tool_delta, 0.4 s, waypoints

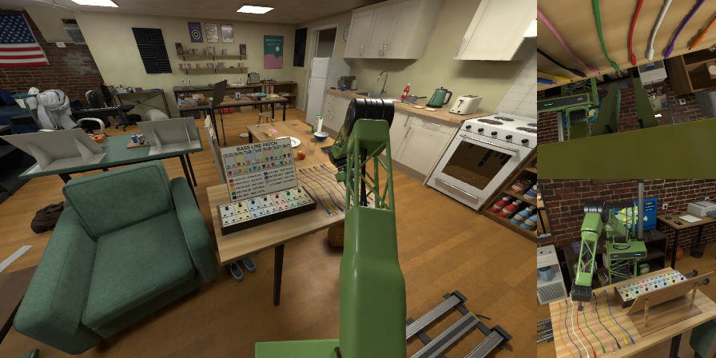R 472 635 766, 28 65 -71, 93 0 37, 22. Base. Head -2 35. Camera 1493, 0 57 82, 100 0 0

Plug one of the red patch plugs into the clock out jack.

R504519555500489500500 B500500500 E499500
